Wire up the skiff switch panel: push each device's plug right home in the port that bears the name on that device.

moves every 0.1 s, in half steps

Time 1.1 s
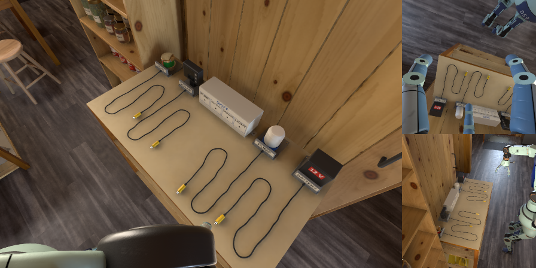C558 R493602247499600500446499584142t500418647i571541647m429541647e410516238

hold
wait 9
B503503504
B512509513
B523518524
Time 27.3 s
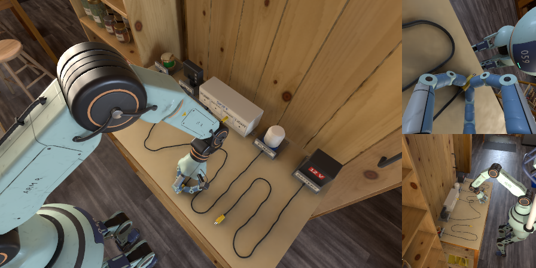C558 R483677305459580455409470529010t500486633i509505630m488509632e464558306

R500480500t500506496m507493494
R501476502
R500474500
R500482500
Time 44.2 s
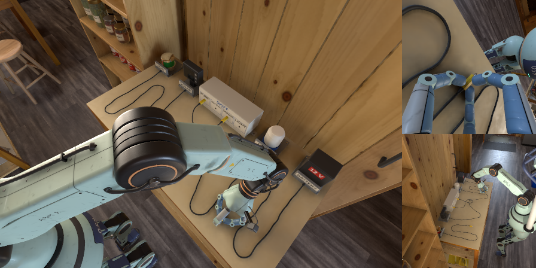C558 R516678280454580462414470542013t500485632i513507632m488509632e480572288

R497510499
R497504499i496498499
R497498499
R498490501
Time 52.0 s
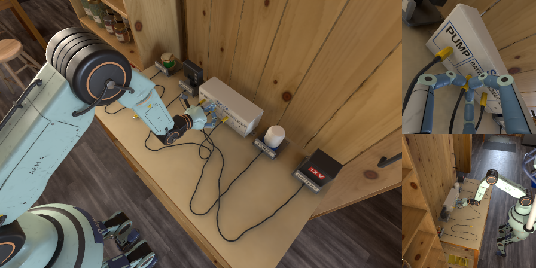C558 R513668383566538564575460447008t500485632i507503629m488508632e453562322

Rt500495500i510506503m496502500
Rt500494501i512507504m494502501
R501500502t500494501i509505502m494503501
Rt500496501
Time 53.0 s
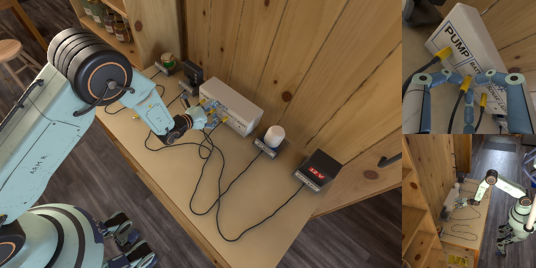C558 R514668384567538564574459447027t500478633i518510632m482511633e453562322

R493502497501498497500
R492504495500498496500t500501500
R492506491499498494500
R490506492498498492500t500505500i496498500m504497500
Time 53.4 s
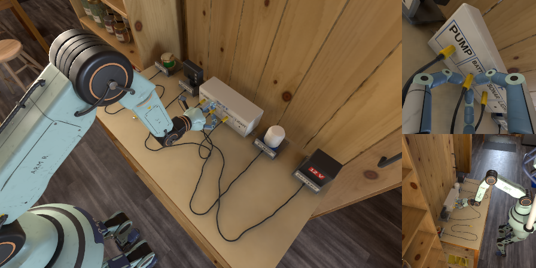C558 R512669383567536565573457448026t500479633i518510632m482511633e454563323

R491506494499498494500t500505500
R492506495500498496500t500505500i496497500m504497500
Rt500504500i496497500m505497500
Rt500504500i496497500
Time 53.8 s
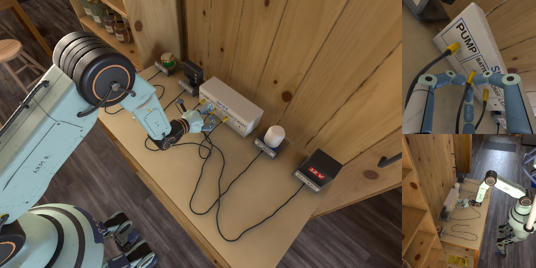C558 R511670381568534565573454449015t500485633i513508633m486508633e454564323

Rt500504500i496498500m505498500
Rt500505500i495498500m500500499
R503500501t500505500i500500499
Rt500504497i494497496m507497496
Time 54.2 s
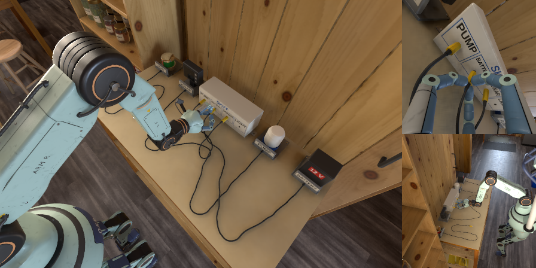C558 R511670381568534565573454449009t500490633i511507634m487507633e454564323

Rm508496496
Ri494496496
Ri493496496m508495496
R501498506t500504497i492496495m509495495
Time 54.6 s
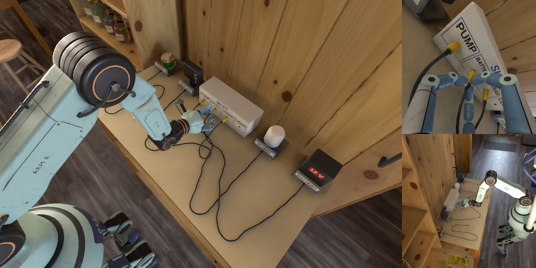C558 R511670381568534565573454449009t500489632i511506633m488506633e454564323

R501496509
R506496513t500506496i491495494m510495494
R512498516i491495494m511495493
R515498517
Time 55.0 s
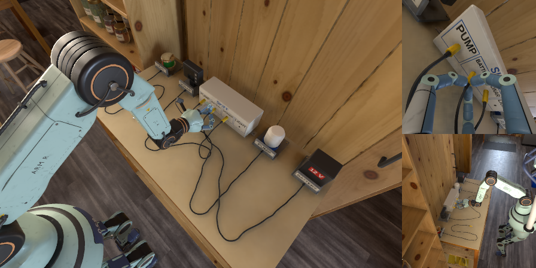C558 R511669382568535565573454449009t500488633i510506632m487505633e454564323

R515496517t500508495i490494493m513495492
R518498517
R517500516t500509495i489494493m514494492
Rt500505497i493496495m511496494
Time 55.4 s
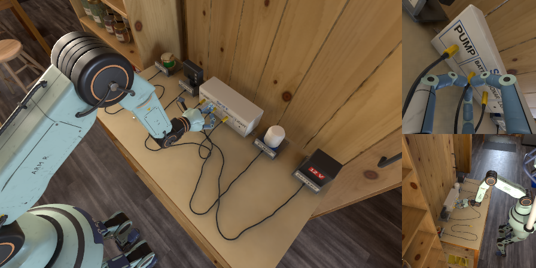C558 R512669383568535565573454449009t500488632i510506632m487505632e454564323

R512502512t500497499i501501498m502501498
R508502509t500491501i507504501m496505500
R503502505t500490502i509505502m495506501
R500500500t500491501i508505502m494507502
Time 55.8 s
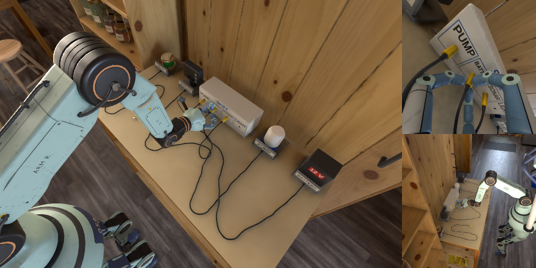C558 R513669384568534565573454449019t500481632i515508632m484508632e454564324

R496500493t500494501i504502501
Rt500496500m499501500
Rm500499500
R500500500t500499500
Rt500501500
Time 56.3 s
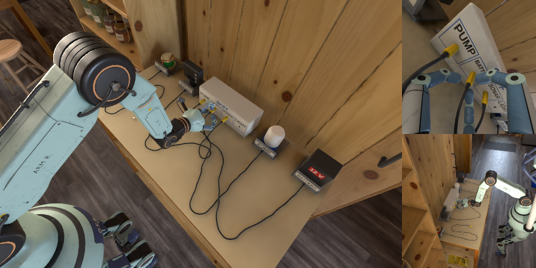C558 R512669383568534565573454449028t500476633i519510633m481511632e454564323

hold
Rt500502500
hold
R496498498t500501500
R493494493t500501500
R488484488
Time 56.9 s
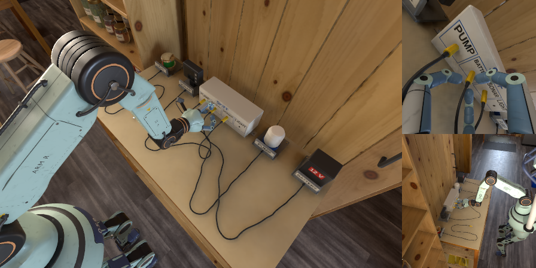C558 R511669382568534565573454449027t500478633i519510633m481511632e454563323

R483476484t500501500
R473468483493498500500
R462464484486494499500
R453466489475486497500
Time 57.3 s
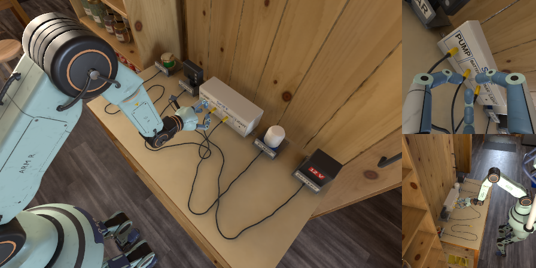C558 R504662378566539565574450455026t500479633i519510633m481511632e450555320

R449472494462478495500
R451478500451472493500
R451484504448468492500
R450488507446464493500
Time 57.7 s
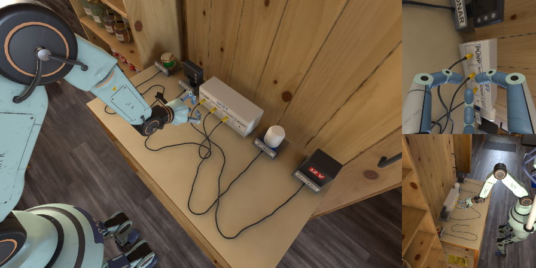C558 R493658378555558561576436492026t500479633i519510633m481511632e441542314

R452490506448460492500
R455492507451458493500
R459494509453456496500
R458496512454452498500
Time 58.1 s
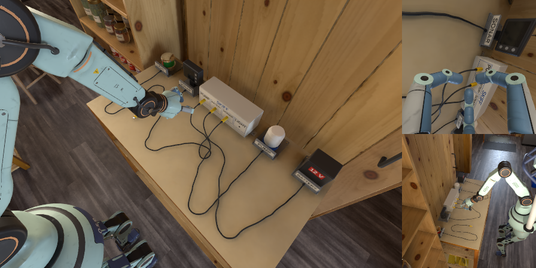C558 R483657380539576552568438540026t500479633i519510633m481511632e434535310

R460498511457450498500
R460498511460450499500
R461500510461448501500
R462502511464446503500
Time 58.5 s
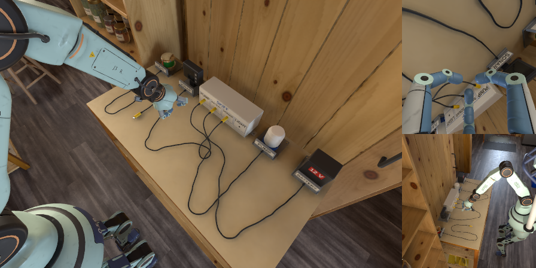C558 R474657381522590539544456578026t500479633i519510633m481511632e431533310

R462504514466444507500
R462504514469444507500
R463504513470444509500
R464506510472442512500
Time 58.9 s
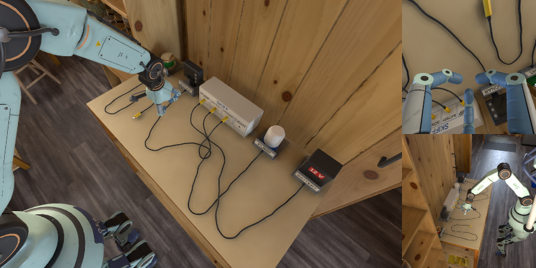C558 R465658384503597523507477597026t500479633i519510633m481511632e432536314

R464508510474442516500
R465510512478442518500
R468510513481442519500
R468512513482442520500
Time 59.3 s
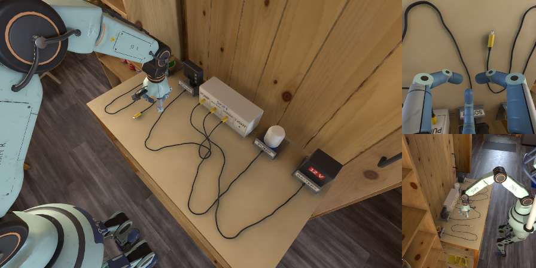C558 R457660386484599504466491594026t500479633i519510633m481511632e434544321

R467512511483442522500
R465514512485442526500
R467516511486444527500
R467520511488444531500
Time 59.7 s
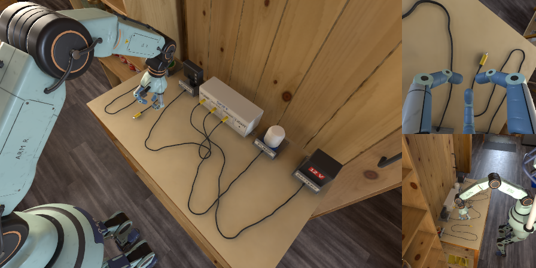C558 R449663387468593483431490572026t500479633i519510633m481511632e436556331

R467522511491446531500
R470524509493452530500
R472526508493458528500
R477526505496466524500
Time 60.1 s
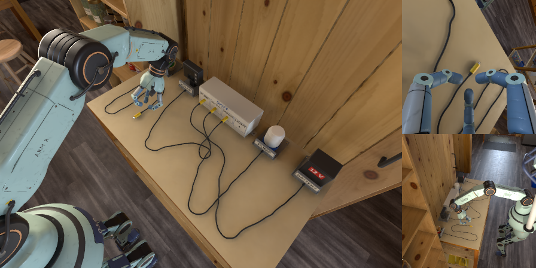C558 R442667389458584465414476545026t500479633i519510633m481511632e437572340

R483526503497476518500
R489522502497486511500
R496514500
hold
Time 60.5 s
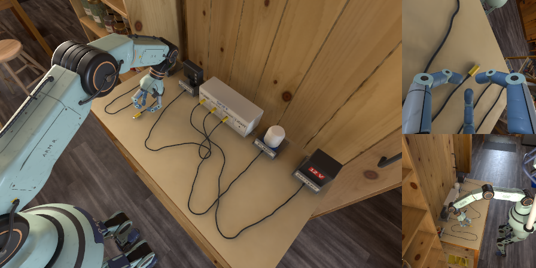C558 R440671389455580460412470538026t500479633i519510633m481511632e437581343

R500502500
R500502500
hold
R499500498
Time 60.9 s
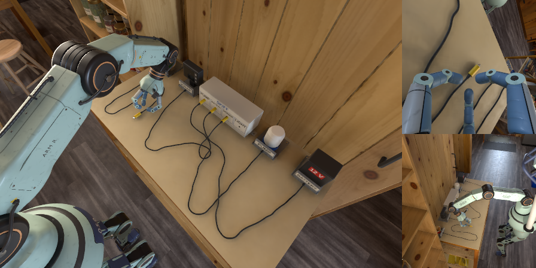C558 R440671389455580460412470538026t500479633i519510633m481511632e437581343

R485504491500498500500
R470508481498494501500
R467512480498492501500
R473516483500494500500
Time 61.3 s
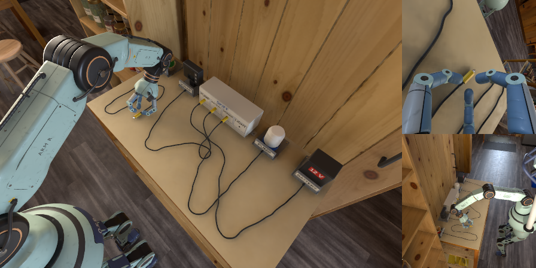C558 R435674385457580458411470535026t500479633i519510633m481511632e435578343

R484520489500494500500
R490522492t500505500i495498500m504498500
R493518497500498500500
R497510499i495497500m504498500
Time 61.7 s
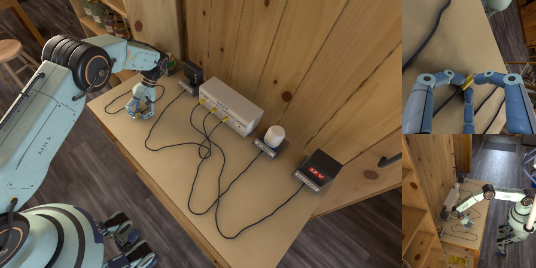C558 R433677384458580457410470533019t500483633i515509633m484509632e434578344

R500508500t500504500i495497500m504498500
R500510500t500504500i495497500m504497500
R500510500t500504500i495497499m504497500
R500512500t500500499i497498498m501498499
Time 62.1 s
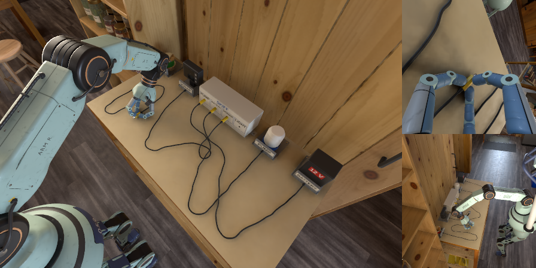C558 R433678384458580457410470533013t500486633i513508633m487509633e434578344

Rt500501498i494496496m503497497
hold
hold
Rt500502498m503497497
R500504500m504496496
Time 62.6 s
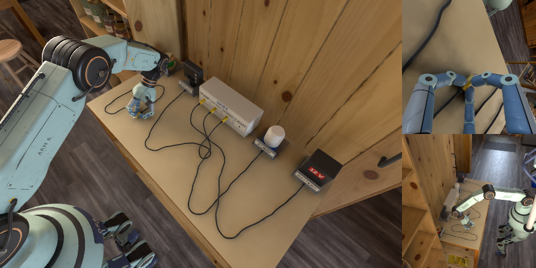C558 R433678384458580457410470533012t500486632i511506631m488509632e434578344

R500498500
R500490500t500504497i495497498m506495495
R500482500t500505497m507495495
R500474500t500506496i497498499m508494494
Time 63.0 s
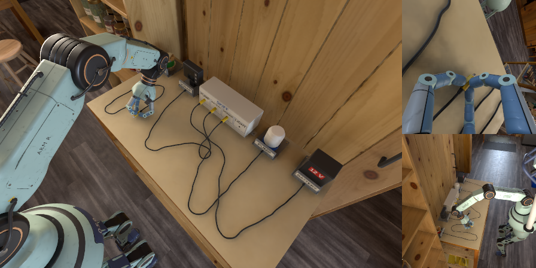C558 R433676384458580457410470533010t500485632i508505630m487508632e433577344

R500472500i498499500
R500482500
hold
hold
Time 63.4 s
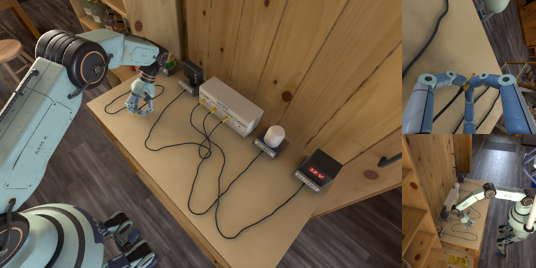C558 R433672384458580457410470533010t500486632i508504630m488508632e433575343

R505484497501506494500
R514468492502516487500i498499501m507493494
R524466485501526478500
R533472482500536469500
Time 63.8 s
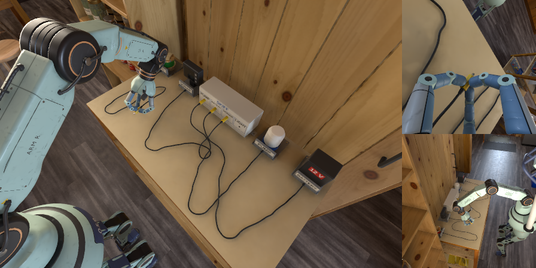C558 R437667382462585463413481545010t500485632i508504631m487508632e433566339

R541474479500544465500t500507496m508492493
R546478476501550464500t500508495i497499499m509491492
R548482475504554465500t500509494i496498497m510490490
R550484474504556465500m511489490
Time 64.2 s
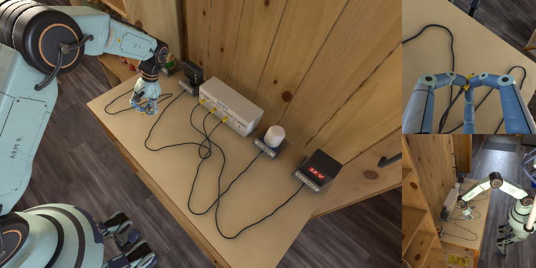C558 R447662377474594477434501575009t500486632i508504631m487508632e434553330

R548488475506556468500
R549490477509556469500i497498499
R551492476511556472500
R553492475512558474500
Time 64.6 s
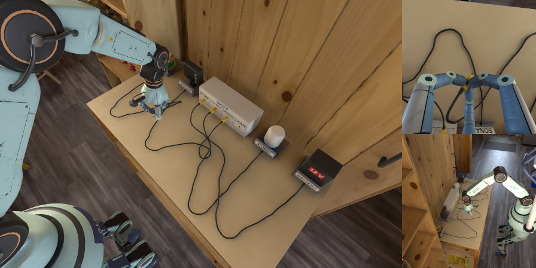C558 R458661372489599491473505596009t500486632i507504630m488508632e433543321

R551494476515558474500
R551496476517558478500t500509493i497499500m510488489
R553496475519560481500
R553496475520560483500
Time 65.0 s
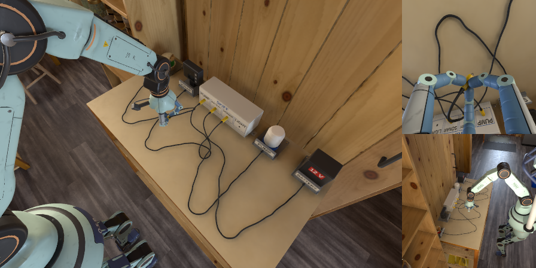C558 R470660367504600506517494598009t500486632i507504631m487508632e434537313

R554498476523558484500i498500500
R555500475524558485500
R556500477526558489500
R556500477530558491500i499500500
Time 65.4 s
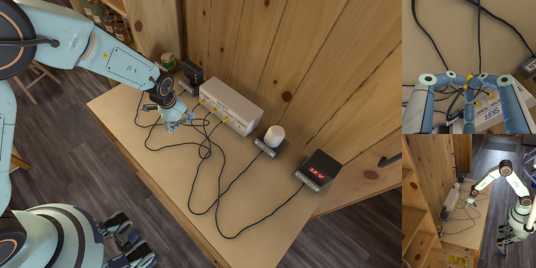C558 R483660363519596519555474579009t500485632i507504631m487508632e435534307

R558502476531558493500
R559504478532558495500
R560506479534556498500i500500501m511488488
R562506478537554499500
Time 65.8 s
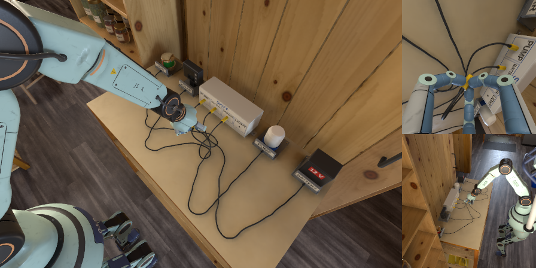C558 R496661359532590531581457540009t500485632i507504631m487508632e439534304

R560504479535548500500
R557506482534544502500
R559508482538544505500
R571512482544548506500
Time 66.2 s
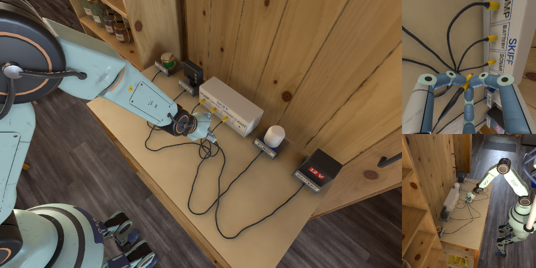C558 R509662355543581541589454497009t500485632i508504632m487507632e445537302

R579514484546548507500
R581518490546542507500
R574522499541534505500
R564522508527522502500
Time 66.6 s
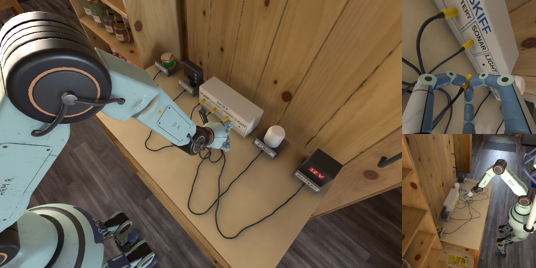C558 R526666354552569550585465459010t500485632i508504632m487507632e456545302

R548520513514512501500
R528512511506506499500
R511506507m510490490
Rt500506496i501500500m507492493
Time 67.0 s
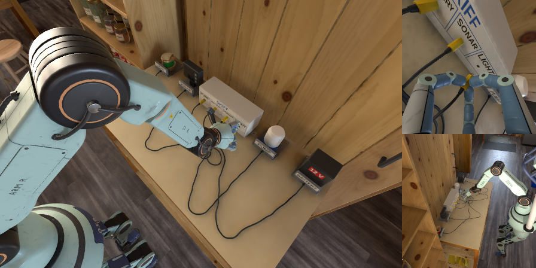C558 R531668356555566551583467455009t500486632i508505632m487507632e460550303

hold
Rt500507495m508492492
hold
hold
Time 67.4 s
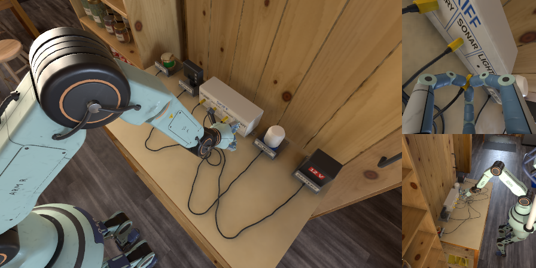C558 R531668356555566551583467455010t500486632i509505632m487507632e460551303

R506500506503498498500
R509498511504498495500
R512498512504498495500
R510498513504498495500
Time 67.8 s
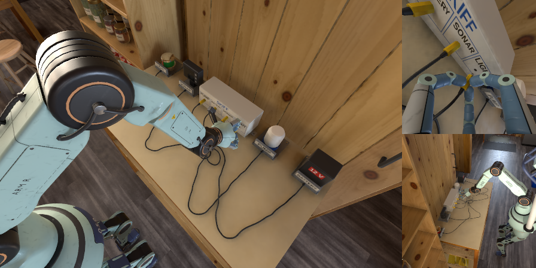C558 R533668358556563554582465455010t500486631i509505632m487507632e461552304

R508500509503498498500
R506500506
R508500505
R506500506
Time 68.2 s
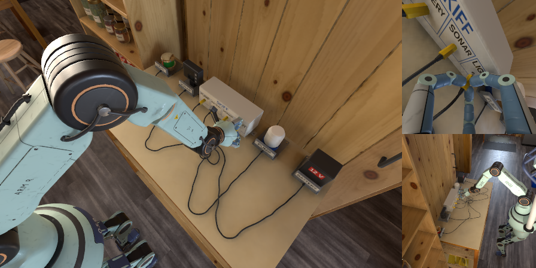C558 R535668360556562555582466455010t500486631i509505632m487507632e462553304

R506500506506500494500
R505500504512500488500
R503500505516500483500t500506498i494497495m509493493
R504498507518500480500t500507497i493496494m510492492
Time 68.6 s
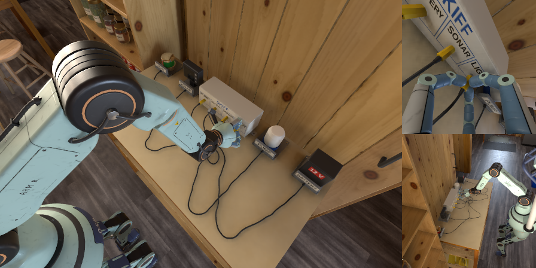C558 R535668361561552560579462452008t500486631i507504630m487507632e464556305

R504498507520500479500t500507496i493496493
R506498506519500481500t500508495i496498497m511491491
R505500504513500487500i498499499
R505498504m512491490
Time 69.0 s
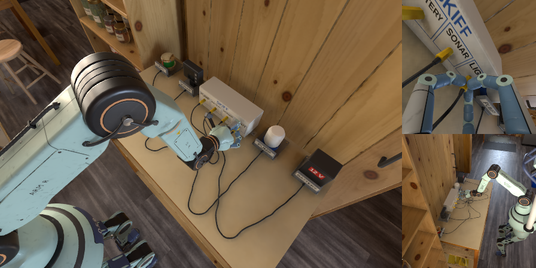C558 R536668361566539564575459448008t500486632i505502628m486507632e467562306

R505498504502500496500
hold
hold
Rt499508495i499499501
R508498505
